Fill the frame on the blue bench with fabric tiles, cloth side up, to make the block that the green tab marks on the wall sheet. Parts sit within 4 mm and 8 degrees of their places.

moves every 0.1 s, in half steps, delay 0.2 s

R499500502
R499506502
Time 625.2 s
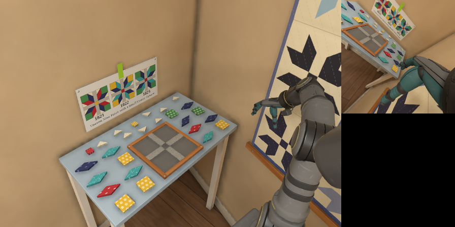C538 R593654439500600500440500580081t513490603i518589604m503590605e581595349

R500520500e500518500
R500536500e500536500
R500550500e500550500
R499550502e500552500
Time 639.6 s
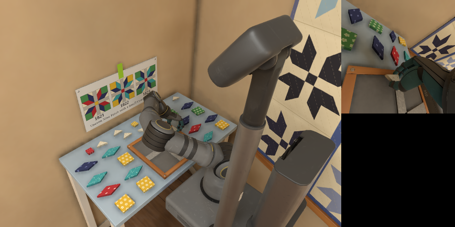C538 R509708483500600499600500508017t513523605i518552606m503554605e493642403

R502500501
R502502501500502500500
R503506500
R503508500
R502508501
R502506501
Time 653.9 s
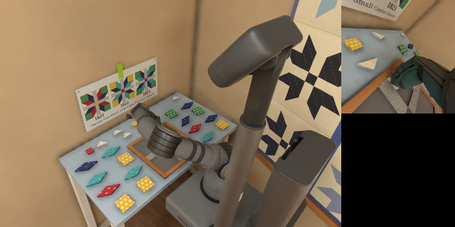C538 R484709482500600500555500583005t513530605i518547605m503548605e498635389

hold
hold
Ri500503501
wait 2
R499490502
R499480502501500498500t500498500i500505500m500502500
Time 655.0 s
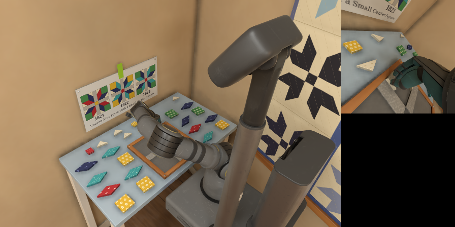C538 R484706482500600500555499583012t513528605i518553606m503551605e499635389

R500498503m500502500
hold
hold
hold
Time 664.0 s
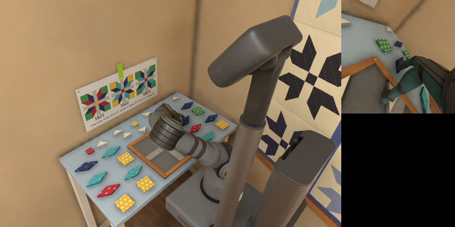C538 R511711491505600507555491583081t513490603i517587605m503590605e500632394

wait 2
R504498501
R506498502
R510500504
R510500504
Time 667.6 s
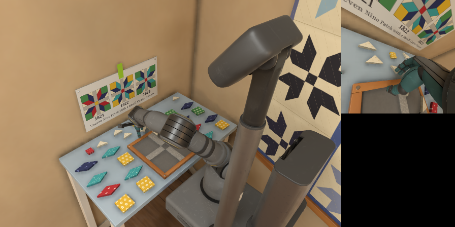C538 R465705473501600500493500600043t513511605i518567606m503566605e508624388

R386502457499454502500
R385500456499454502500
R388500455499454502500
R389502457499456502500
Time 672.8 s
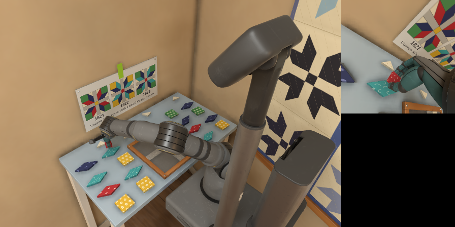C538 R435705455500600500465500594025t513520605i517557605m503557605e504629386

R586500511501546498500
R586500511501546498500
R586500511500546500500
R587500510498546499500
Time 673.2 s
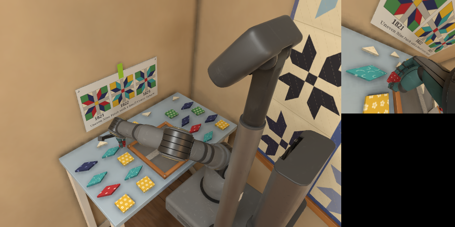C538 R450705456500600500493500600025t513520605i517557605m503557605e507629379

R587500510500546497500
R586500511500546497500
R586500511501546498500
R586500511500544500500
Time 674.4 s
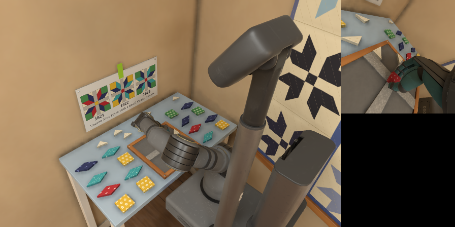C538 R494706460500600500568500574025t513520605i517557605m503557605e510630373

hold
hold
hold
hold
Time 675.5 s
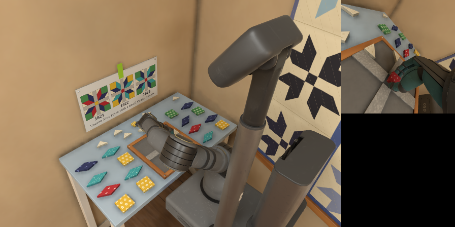C538 R498708461500600500572500570025t513520605i517557605m503557605e508631374

R502508501
R502508501
R502506501
R502506501
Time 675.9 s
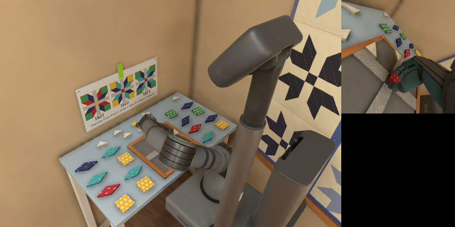C538 R498710461501600500571499570025t513520605i517557605m503557605e508631374

R500504500t500511498i500494499
R499504502
R499504502t500505499i500497500m500498500
Rt500499500i500499500m500499500
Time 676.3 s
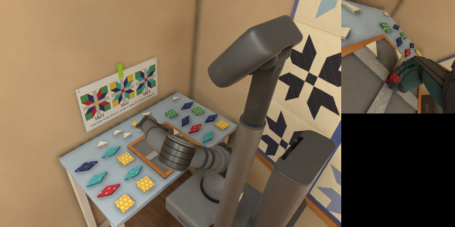C538 R498711461501600500571499570025t513520605i517557605m503557605e507632374

Ri500501500m500501500
R502500501t500498500m500502500
Rt500498500i500502500m500503500
Rt500497500i500503500m500503500
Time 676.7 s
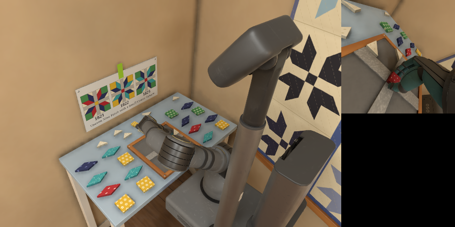C538 R498711461501600500571499570028t512518605i518558606m503558606e507632374

Rt500497500i500505500m500504500
hold
Rt501500499i500502499
hold
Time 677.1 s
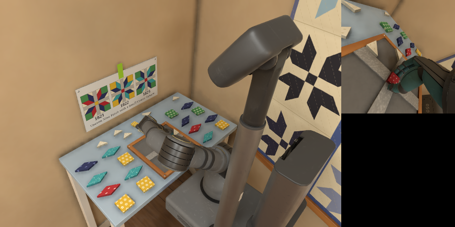C538 R498711461501600500571500570034t512515605i518561606m503562606e507632374

hold
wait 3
R500488503
R503478505499502502500t500497500i500503500m500503499
R517468517499510502500t500492500i500508500m500507499
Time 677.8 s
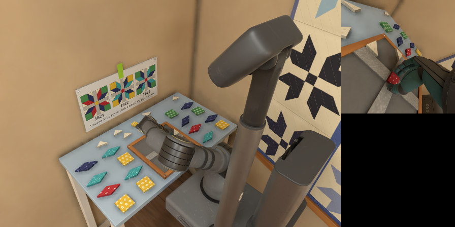C538 R498711461501600500571500570035t513516604i518563605m503564606e507632374

R535468533500520500500
R555476550500532500500
R567488561500540500500
R571496567500542500500
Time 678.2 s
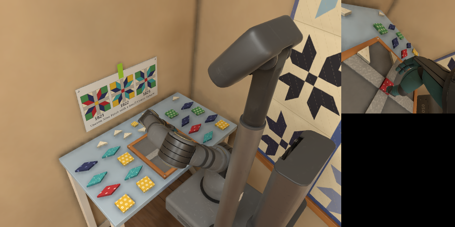C538 R502706464500600500577500564048t513509604i518570605m503570605e507630376

R571500567501542498500
R571500567501542498500
R573500566500544500500
R571500567502544501500
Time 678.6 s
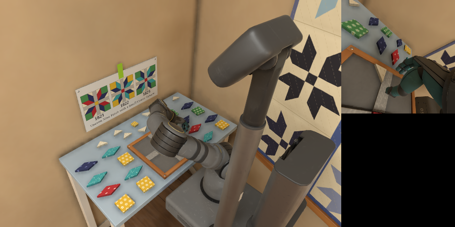C538 R514705476500600499591500542050t513508604i518571605m503571605e502631388

R573500566500544500500
R573498566501542498500
R573500566501542498500e496532600
R571500567502542501500e504532602
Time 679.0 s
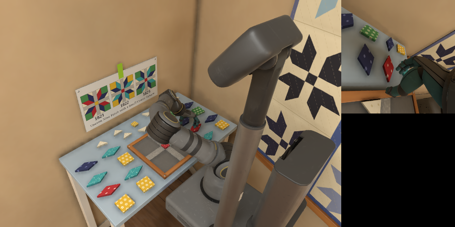C538 R527705488500600499599500516051t513508604i518571605m503571605e497635404

R571500567500542500500
R573498569500542500500
R573500566501542498500
R571502565503542500500
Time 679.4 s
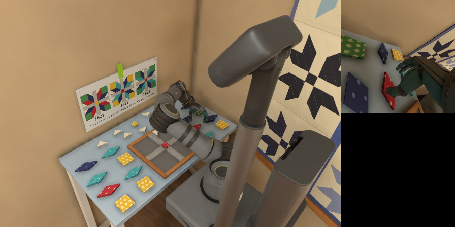C538 R540705499500600499599500489051t513508604i518571605m503571605e498640423

R568502562503540500500
R559506554502536501500
R548512545502530501500
R533518529500520500500
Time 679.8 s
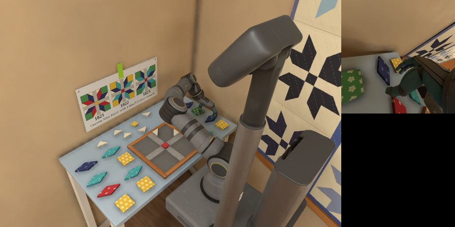C538 R553705511501600500593499464051t513508604i518571605m503571605e506646441

R520518517500510500500
R508512507
hold
hold
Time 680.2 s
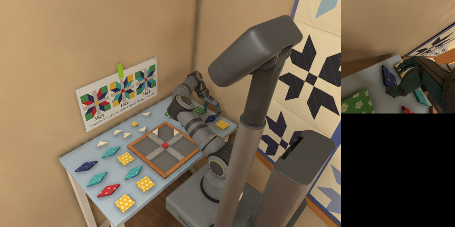C538 R559708516500600499588499453051t513508604i518571605m503571605e513651451

R500500500
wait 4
R498500499
hold
hold
hold
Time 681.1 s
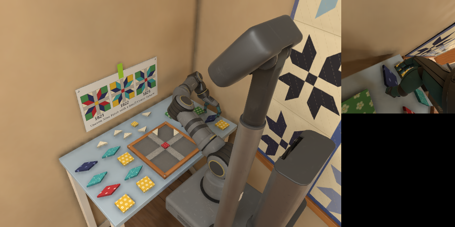C538 R559709516500600500588500453051t513508604i518571605m503571605e513651451

R504510498
R508520497t500503500i500497500m501498500
R507528498500498500500t500505500m501499500
R504528498t500502500m500498500
Rt500504500i500498500
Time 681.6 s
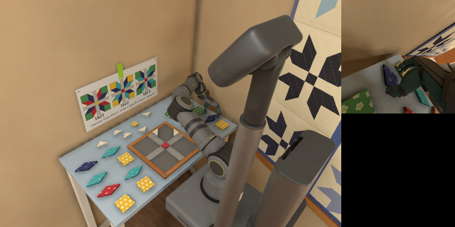C538 R559711516500600500588500453050t513508604i518570605m503570605e513652451

R500508500t500500501i500500501
hold
Rt500502500i500497500m500498500
R500500500t500508500i500491500m500492501
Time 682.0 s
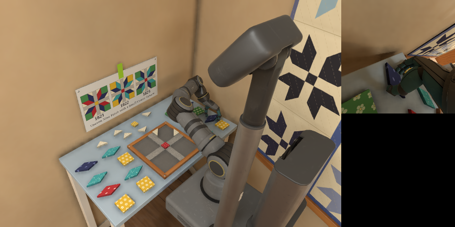C538 R560714515500600500589500454044t513512605i518568606m503569605e513653451

Rt500512500i500488500m500488501
Ri500494500m500489500
Rt500503499i500498499m500501499
Rt500508498i500497498
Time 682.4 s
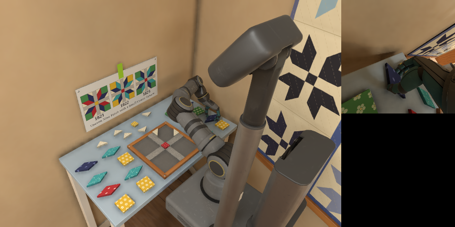C538 R560714515500600500589500454035t513515605i518562606m503562606e513653451

Rt500509498i500496499m500501499
Rt500510498i500493499m500497499
Rm500495499
hold
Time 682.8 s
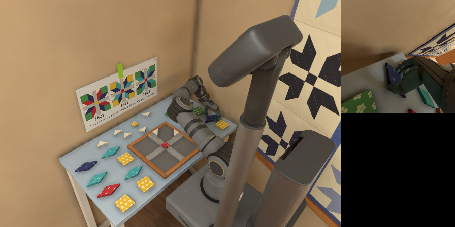C538 R560714515500600500589500454036t513516605i518563605m503565605e513653451

hold
R500488500
R498476499
R485458493500492500500
R472448484500484500500
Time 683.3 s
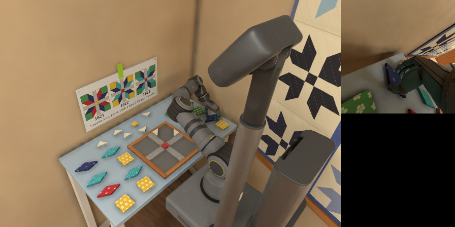C538 R560713515500600500589500454035t512515604i518562605m503563605e513653451

R448456471500472500500e456466441
R432476462500464500500t502510499i499493499m500497500e447470424
R422492456500460500500e446474416
R420498454500458500500
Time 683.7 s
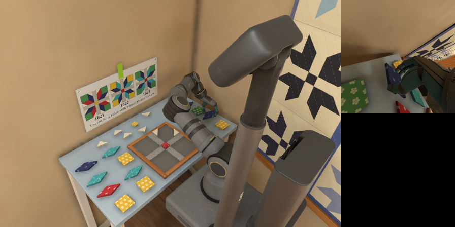C538 R553706512500600500593500464035t512515604i518562605m503563605e509648446

R420500454500458500500
R420500454498458499500
R422500456498458499500
R420500457500458500500
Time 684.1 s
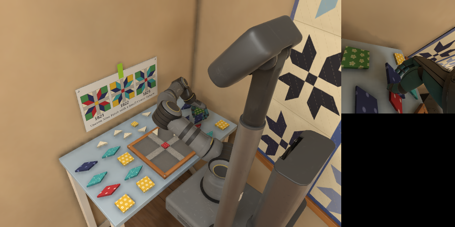C538 R539705504500600501600500490035t514515605i517563606m503563606e500643430

R420500457500458500500
R419498456499458502500
R420498454497458500500
R420500454497458500500
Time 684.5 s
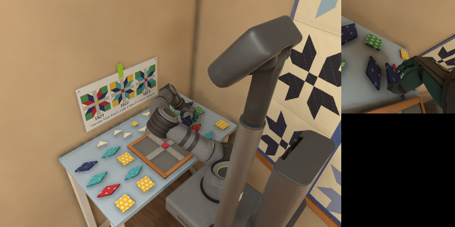C538 R524705496500600501599500517035t514515605i517563606m503563606e496639415

R420500457500458500500
R420500457500458500500t500509498m501497499
R423500457500458500500e508492438
R425502458499460502500
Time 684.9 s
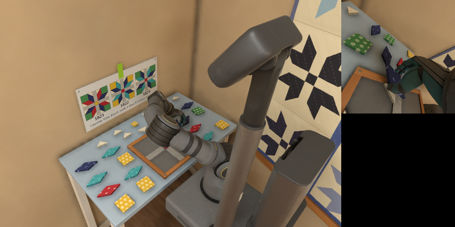C538 R510705488500600500591500542035t514515605i517563606m503563606e497635402

R435504465499464502500
R448506471499472502500
R465510480500480500500
R478512489500488500500
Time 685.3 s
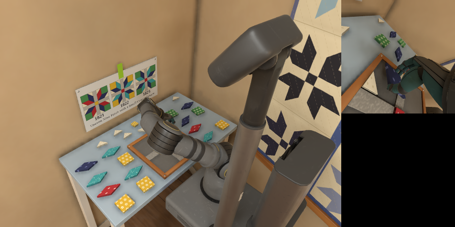C538 R497706481500600500578500563035t513515604i517562606m504563605e499634392

R490510496
hold
hold
hold
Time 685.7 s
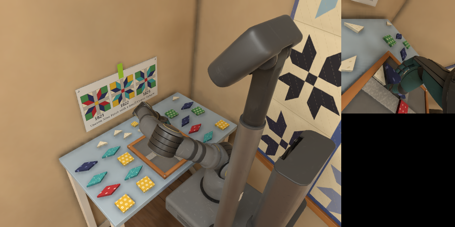C538 R493708479500600500573500568035t513515604i517562606m504563605e499634389

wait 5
R503504503500498500500
R503506503
R503508503
R502508501
R502508501
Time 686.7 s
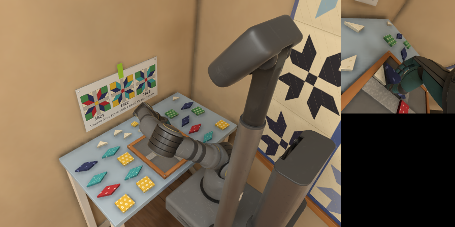C538 R493708479500600500573500569035t513515604i517562606m504563605e499634389

R499508502
R499506502
R499506502
R499506502
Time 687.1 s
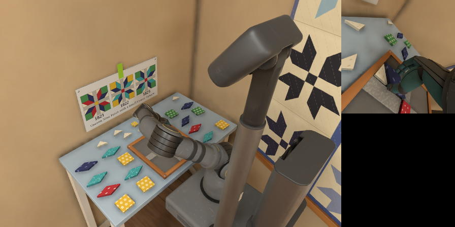C538 R493710479500600500573500569035t513515604i517562606m504563605e499635389

R499506502
hold
R502502501t500505500i500497500m500499500
R502502501t501500500i500499500m500499500
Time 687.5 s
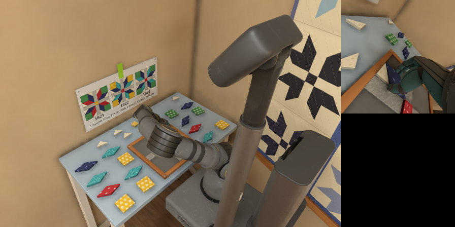C538 R492711479500600500573500569035t513515604i517562606m504563605e498635389

Rt500499500i500501500m500501500
Rt500499500i500502500m500502500
Rt500498500i500503500m500503500
Rt500497500i500503500m500503500
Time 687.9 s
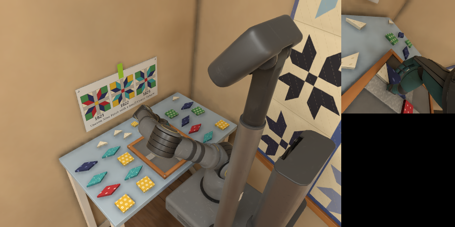C538 R492711479500600500573500569038t513513605i518563606m504564606e498635389

Rt500497500i500504500m500504500
Rm500502500
hold
hold
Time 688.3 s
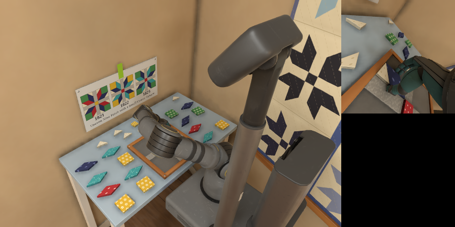C538 R492711479500600500573500569044t513511605i518567606m504568606e498635389

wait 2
R500488503t499500500
R497478500499498502500t499504500i500497500m500496500
R481468497499488502500t500505500i500495500m500495500
R464466493500478500500t500505500
R444476488500468500500m500498499
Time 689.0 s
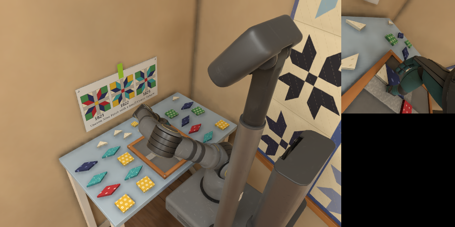C538 R492710479500600500572500569044t513511605i518568606m504567606e499635389

R435488486500462500500t500507499i500495499m500497499
R429498484500458500500t500501500i500499500m500499500
R427500484500456500500
R427500484500456500500i500501500
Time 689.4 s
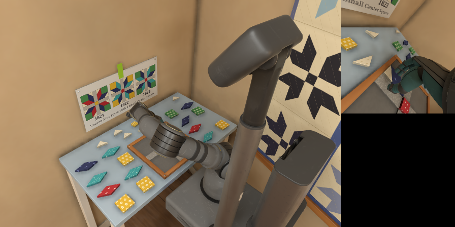C538 R484705477500600500559500580034t513516605i518563606m504563605e501632387

R425498483500456500500
R427498484499456502500
R427500484499456502500
R428500485499456502500
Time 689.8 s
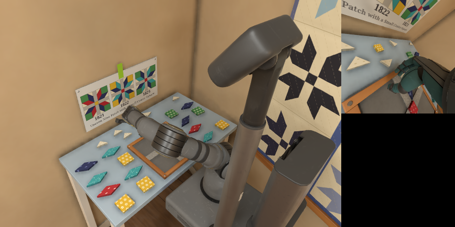C538 R470705474501600500535500594033t513516605i518562605m504562605e502631386

R427498484502456501500
R427498484502456501500
R427500484500456500500
R427500484499456502500
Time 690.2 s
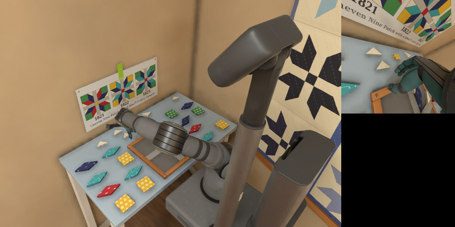C538 R457705471500600500508500600034t513516605i518562605m504562605e503630387

R427500484499456502500
R427498484499456502500
R428498485499456502500
R428500485499458502500
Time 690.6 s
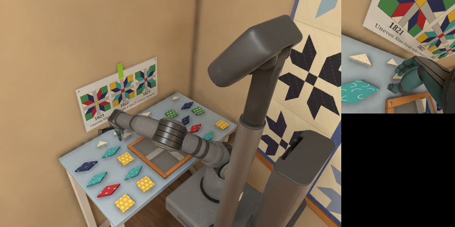C538 R443705467501600500481500598034t513516605i518562605m504562605e502629391

R431502485500458503500
R440506487502464501500
R451512489502470501500
R468518494499480502500
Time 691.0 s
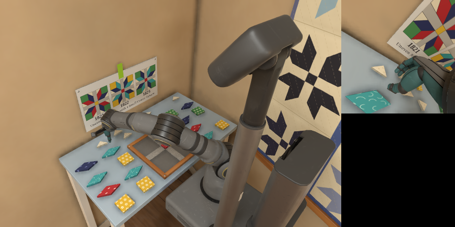C538 R430706464501600500456500590034t513516605i518562605m504562605e501630397

R481518497499488502500
R493512499
R497506500
hold
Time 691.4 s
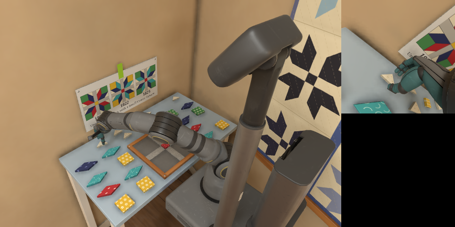C538 R423708463500600500443500582034t513516605i518562605m504562605e499632401

hold
hold
R499504504
R498508506500502500500
R495518509
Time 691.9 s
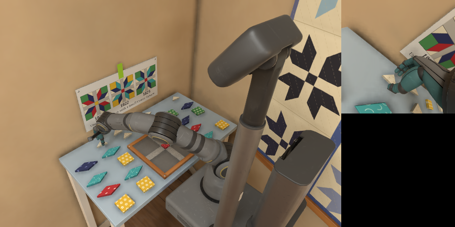C538 R422709463500600500442500582034t513516605i518562605m504562605e499632401

R493524508500502500500
R495524506
R499518504
hold
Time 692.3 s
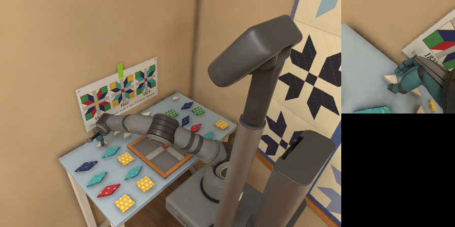C538 R421713464500600500443500582034t513516605i518562605m504562605e497635402

hold
hold
Rt500503500i500497500m500497500
Rt500506500i500495500m500495500
Ri500495500m500494500
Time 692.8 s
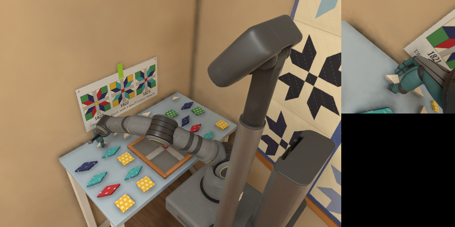C538 R421714464500600500443500582034t513516605i518562605m504562605e496636402

Rt500505500i500495500m500494500
Rt500505500i500495500m500494500
Ri500495500m500494500
Rt500501500i500498500m500499500
